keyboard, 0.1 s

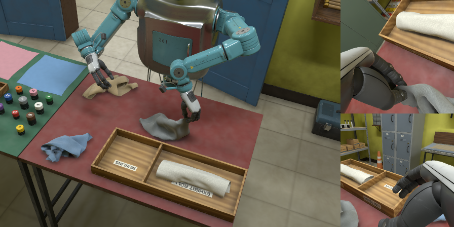R -194 1063 1247, 66 73 -19, -10 -16 -98, 52, tips 15 13 124, 21 80 125, 4 81 125. L 138 1134 1115, -10 99 9, -76 -14 63, 0, tips 14 -42 123, 21 -54 124, 4 -55 125. Base. Camera 2025, 4 70 71, 100 -6 0

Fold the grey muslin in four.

R> d1 L> d1 f2 s1
